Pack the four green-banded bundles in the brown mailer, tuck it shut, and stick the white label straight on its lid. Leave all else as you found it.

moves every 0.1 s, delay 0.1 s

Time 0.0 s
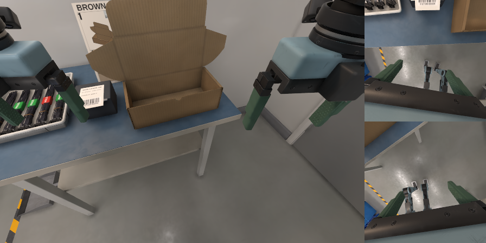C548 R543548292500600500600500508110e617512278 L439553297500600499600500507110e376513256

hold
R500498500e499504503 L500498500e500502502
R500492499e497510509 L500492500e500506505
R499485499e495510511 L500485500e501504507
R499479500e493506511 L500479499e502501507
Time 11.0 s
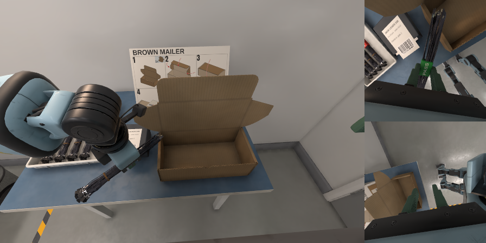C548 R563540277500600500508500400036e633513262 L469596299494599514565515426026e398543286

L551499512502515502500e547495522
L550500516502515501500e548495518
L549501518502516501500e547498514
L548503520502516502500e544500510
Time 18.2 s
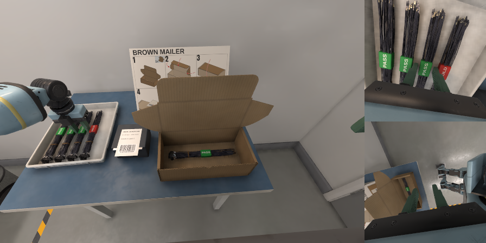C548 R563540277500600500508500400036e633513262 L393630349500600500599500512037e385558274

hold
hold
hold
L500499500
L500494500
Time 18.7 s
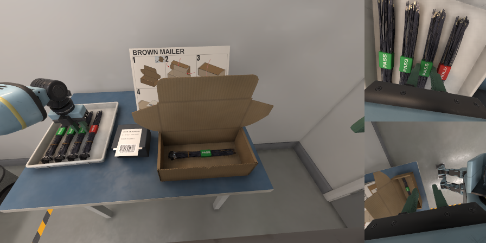C548 R563540277500600500508500400036e633513262 L393630349500600500599500512026e385558274

L500485499
L502471494500502500500e489484494
L505461487500505500500e483479488
L513467472499510500500e477483478
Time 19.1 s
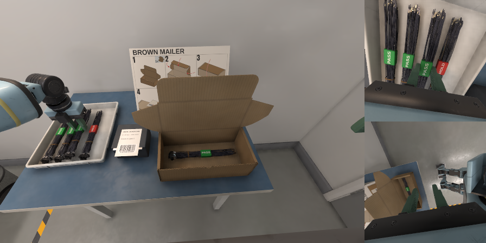C548 R563540277500600500508500400036e633513262 L394620347500600500600500509026e380552271

L521478460499514499500
L526485456499516499500
L530485457499516499500
L534487458499516499500
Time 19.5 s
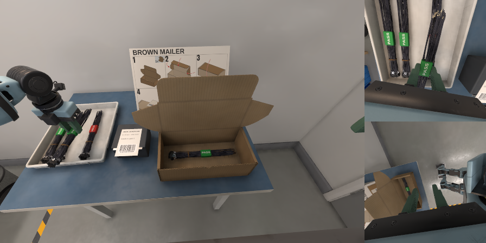C548 R563540277500600500508500400036e633513262 L403611331501600500599499488026e370549259

L536488460499516499500
L539488464499516499500e497493496
L542489467498516499500
L546490470498516499500
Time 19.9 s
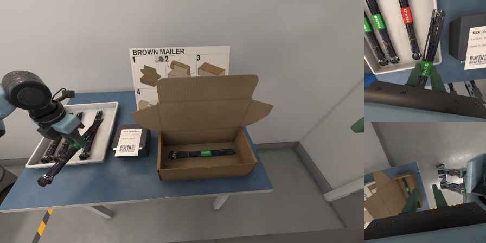C548 R563540277500600500508500400036e633513262 L419605314501600499594499465026e368546257

L547491473499516499500
L549492477500516499500
L550492480499516499500
L552493484499516499500e526497531
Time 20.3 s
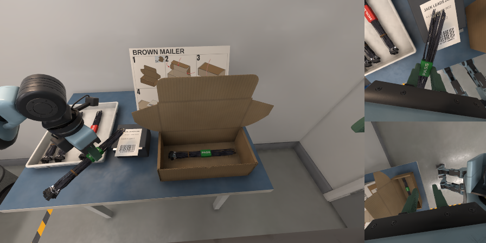C548 R563540277500600500508500400036e633513262 L441601303502600498582497443026e375547266

L553494488500516499500e531496533
L553495492500516499500e537497534
L553495495499516499500
L554496498499516500500
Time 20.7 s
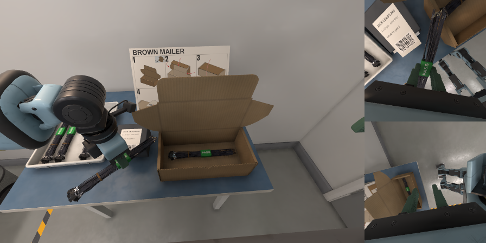C548 R563540277500600500508500400036e633513262 L461599299502600497568496427026e386545277

L554497501500516500500
L554498505500516499500
L554499508500515499500e551498520
L553500510500515499500e552497516
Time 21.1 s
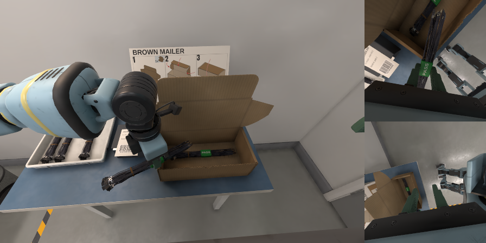C548 R563540277500600500508500400036e633513262 L488597300502600495545495411026e413545292

L552501513501516499500e552499512
L551503515501516499500e552501508
L550504518500515500500e552501504
L545507519500514500500e549502501
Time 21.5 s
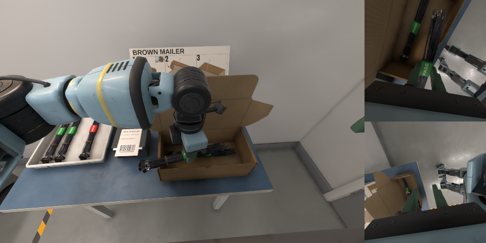C548 R563540277500600500508500400036e633513262 L508598305501600495525495403026e431545296

L537509517501513499500e541503499
L520506511501507499500
hold
L499500501
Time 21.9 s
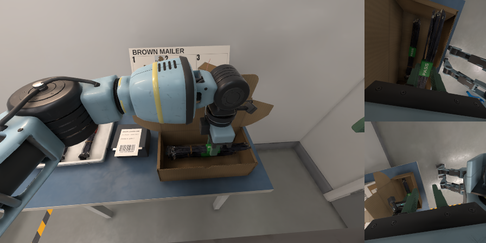C548 R563540277500600500508500400036e633513262 L524601311500600495508494400026e448546296

L499500500500500500500
L500502500
L499512500
L499524500
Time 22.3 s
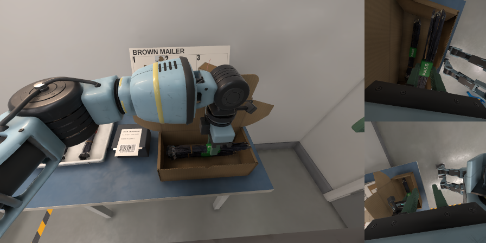C548 R563540277500600500508500400036e633513262 L524602311501600495508495400026e448547296

L499534500
L499539500
L500540501
L500537501e503517496
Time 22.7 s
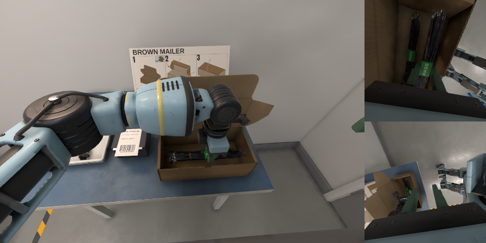C548 R563540277500600500508500400036e633513262 L523617311500600494508494400026e448557295

L500529500e503512497
L500519500500500500511
L500510500
hold
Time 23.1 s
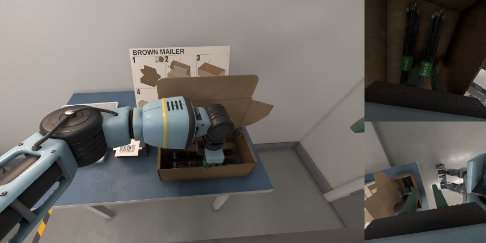C548 R563540277500600500508500400036e633513262 L523628311501600494508494400032e449561294

hold
L499497500
L499485500
L500471500
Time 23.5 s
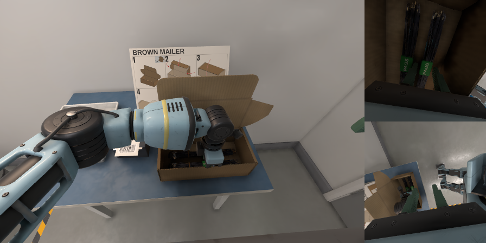C548 R563540277500600500508500400036e633513262 L523628311500600494508494400037e449560294

L501459500
L499453499e496473504
L490456497500497500500
L478465495500493500500
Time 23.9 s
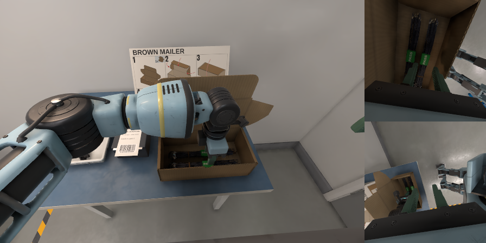C548 R563540277500600500508500400036e633513262 L523610311501600495509495401037e446550296

L464480496500488500500
L453491496500485501500
L449496498500484501500e450497496
L448498500500484501500e450496493
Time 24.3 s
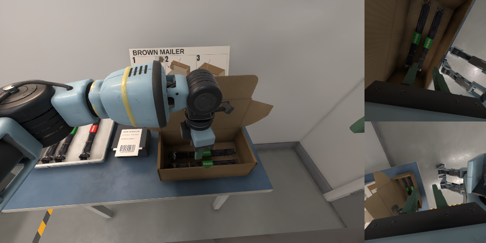C548 R563541277500600500508500400036e633513262 L508602309501600496525495403037e432548296

L448500502500484500500e451498489
L449500504500485500500
L449500506500485501500
L449502507500484501500
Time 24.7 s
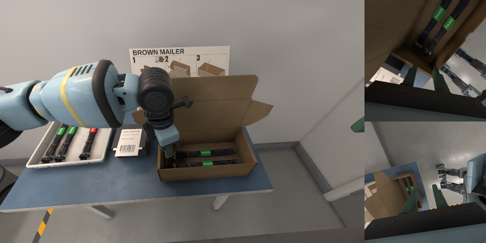C548 R563541277500600500508500400036e633513262 L483601310502600497550496413037e405547289

L449501509500484501500
L449501510500485501500e462497478
L450502512500485500500e467497478
L451502514500484500500e471499478
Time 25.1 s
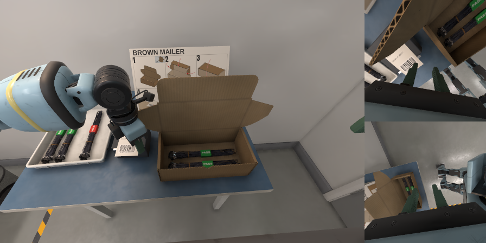C548 R563540277500600500508500400036e633513262 L460602314502600497569497428037e388546279

L451502515500484501500e474500478
L450503515500484501500e477500479
L451504517500485501500e480500481
L452504518501485501500e484500483
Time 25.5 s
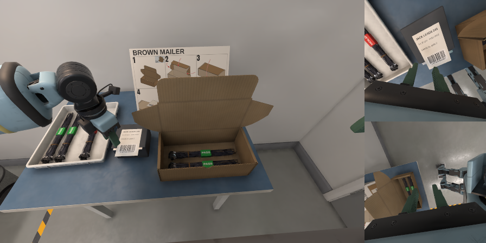C548 R563540277500600500508500400036e633513262 L438603320502600498585497447037e378546270

L452503519501484501500e487500485
L453503520501484500500e490500488
L453506521500484500500e494501493
L453505523500485501500
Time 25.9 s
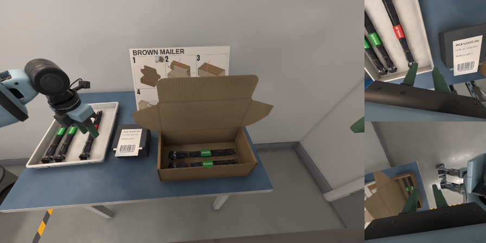C548 R563540277500600500508500400036e633513262 L417605329502600499595498469037e374547264

L455505524501485501500
L455506524501484501500
L456507525501484501500
L458507525501485501500
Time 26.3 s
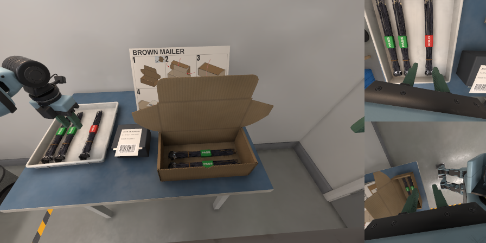C548 R563540277500600500508500400036e633513262 L399607338501600499599499489037e374547265

L465508523501487501500
L474509518501490501500
L486506510501494501500
hold
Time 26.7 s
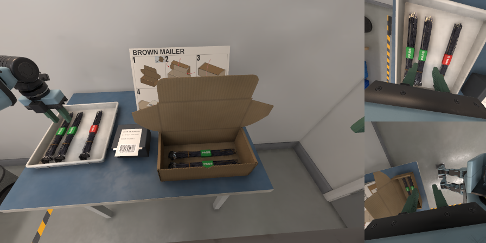C548 R563540277500600500508500400036e633513262 L383611347500600500600500509037e379549270

L501499501500500500500
hold
hold
L500513499e500502500
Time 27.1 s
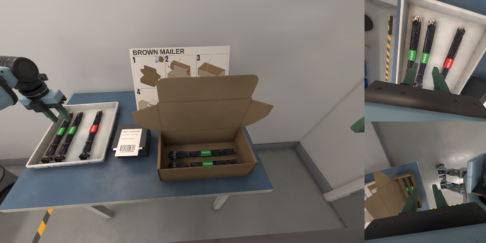C548 R563540277500600500508500400036e633513262 L382611348500600500599500511037e380550271

L500527499
L500532500
L500530500
L500526500
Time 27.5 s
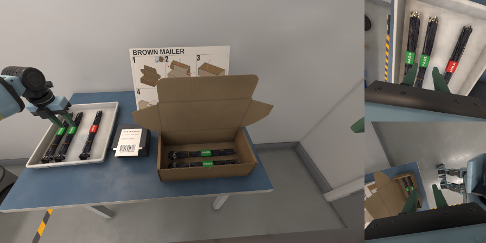C548 R563540277500600500508500400036e633513262 L382622348500600500599500511037e381554271

L500520500
L501512500
L500506500
hold
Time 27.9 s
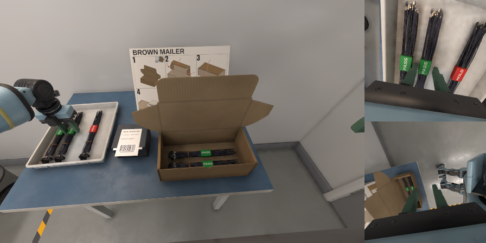C548 R563540277500600500508500400036e633513262 L382629347500600500599500511037e383557272

L500501500
L500500500500499500463
hold
L500500500500500500500
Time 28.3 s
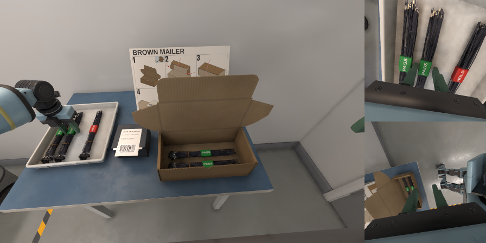C548 R563540277500600500508500400036e633513262 L382630347500600500599500512027e383558272

hold
L501499500
L501494500
L500485499
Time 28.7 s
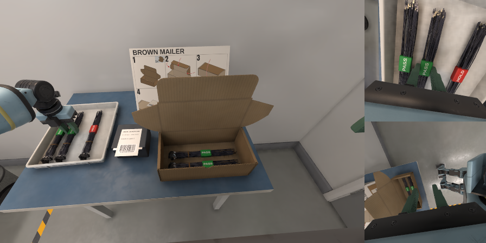C548 R563540277500600500508500400036e633513262 L382629347500600500599500511026e382557272

L502472495500502500500
L507463488501505501500e482480486
L515470476501509501500e477482478
L522482466500512501500e476489472
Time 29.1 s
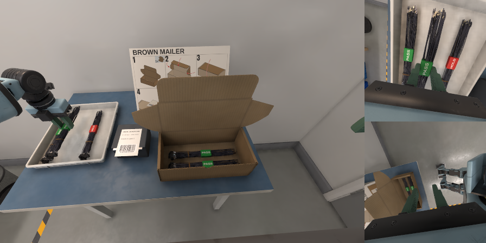C548 R563540277500600500508500400036e633513262 L386616342499600502600501504026e375551265

L528488462500513501500e479493473
L532489461501514502500
L536488462501515502500
L538489464501515501500
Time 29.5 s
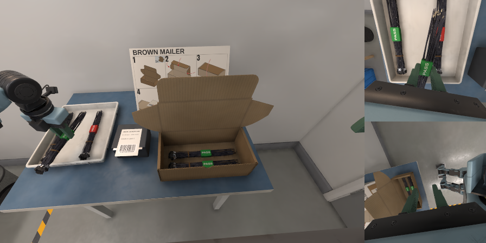C548 R563540277500600500508500400036e633513262 L397611327496600504599504486026e368548256

L540490467501515501500
L542491469501515502500
L544491472501515502500e503495506
L545491475501515501500
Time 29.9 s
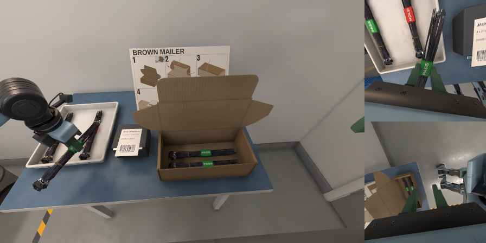C548 R563540277500600500508500400036e633513262 L418606312495600508592508461026e366546253

L547491478501515501500
L549491481501515502500
L550492484501515502500
L551492487501515502500e527496534
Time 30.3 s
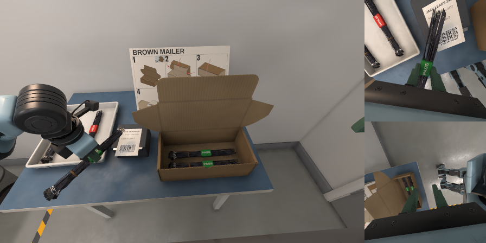C548 R563540277500600500508500400036e633513262 L439602303494599511580511441026e373546263

L552493491501515502500e533495537
L552494494501515502500e538496537
L553495498501514501500e541497535
L553494502502514501500
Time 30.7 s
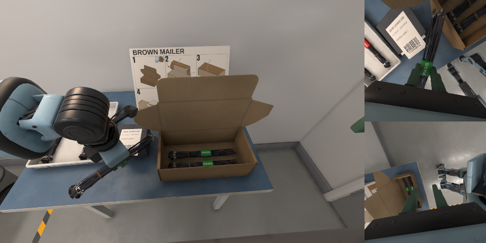C548 R563540277500600500508500400036e633513262 L459600301494599514567514427026e385545276

L552496505502515502500
L552496508502515502500
L552497511502514501500
L552497514502514501500e550495517
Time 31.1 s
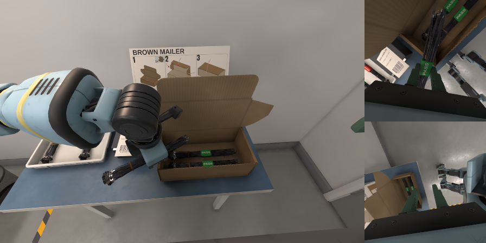C548 R563540277500600500508500400036e633513262 L485598304495598518546518413026e411543291

L551498517502515502500e548494513
L549500519502515502500e547496509
L548501522502514501500
L547503525502514501500
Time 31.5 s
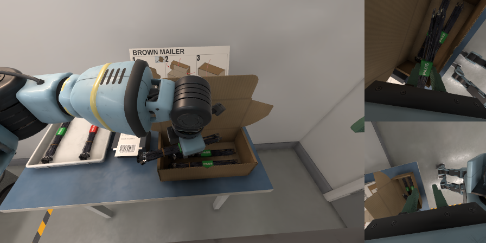C548 R563540277500600500508500400036e633513262 L507598313496598521525521406026e432542296

L542506526502514501500
L535510524502512501500
L521508516502508501500
L507503507
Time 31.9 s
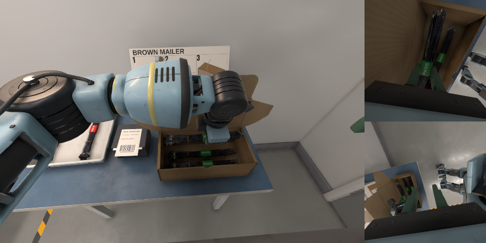C548 R563540277500600500508500400036e633513262 L522601322498597524508524403026e447544296

hold
hold
hold
hold
L499510499
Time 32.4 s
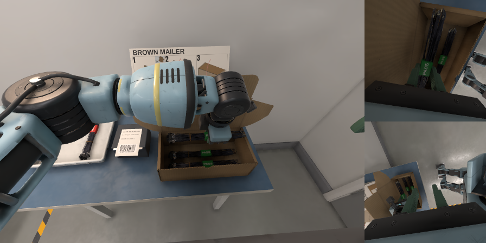C548 R563540277500600500508500400036e633513262 L523601323498597524507524403026e448544296

L498521498
L498530499e500513500
L499535500e501515499
L500535500e502518498
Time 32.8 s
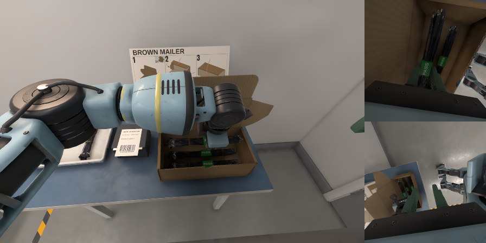C548 R563540277500600500508500400036e633513262 L522609322498597524507524403026e447547296

L500531500e503516498
L500525500
L500517500500500500511
L500508500
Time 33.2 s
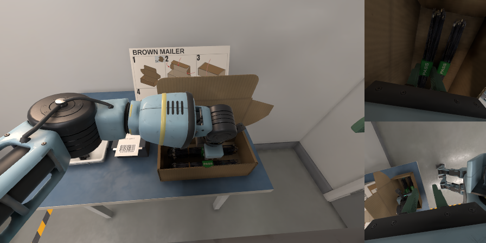C548 R563540277500600500508500400036e633513262 L522623322498597524508524403026e448554295

hold
hold
L500497500
L500485500
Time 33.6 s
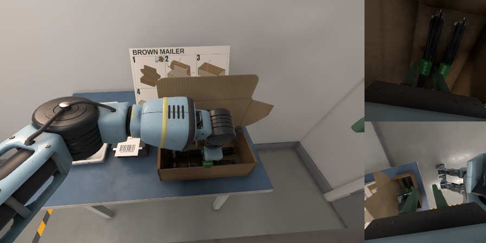C548 R563540277500600500508500400036e633513262 L522625322498597524508524403037e449555295

L500470500
L500457500
L497453499500499500500
L481463496499494499500e480478503
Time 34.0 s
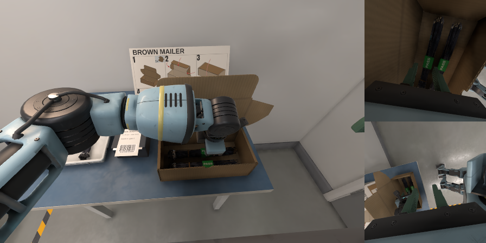C548 R563540277500600500508500400036e633513262 L522610322498597524508524403037e447547296

L463477493498488498500
L451488493498485498500
L447493494498485498500
L447497495498485498500
